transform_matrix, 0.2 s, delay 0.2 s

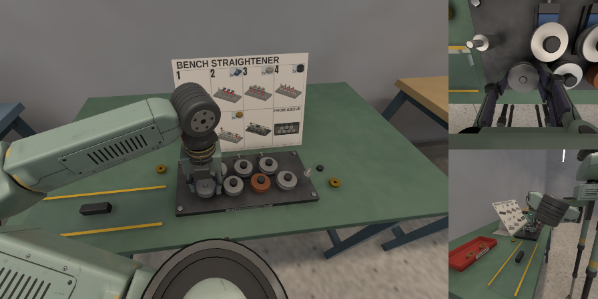R 494 10 63, 0 0 -100, -1 -100 0, 53. Base. Head -7 49. Camera 234 -9 498, 66 -8 -75, -12 -99 0
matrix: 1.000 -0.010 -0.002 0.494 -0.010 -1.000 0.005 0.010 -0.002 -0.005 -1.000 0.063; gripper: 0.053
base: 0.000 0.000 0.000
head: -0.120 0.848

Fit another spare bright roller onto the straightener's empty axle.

matrix: 1.000 -0.001 -0.002 0.492 -0.001 -1.000 0.005 0.009 -0.002 -0.005 -1.000 0.055; gripper: 0.068
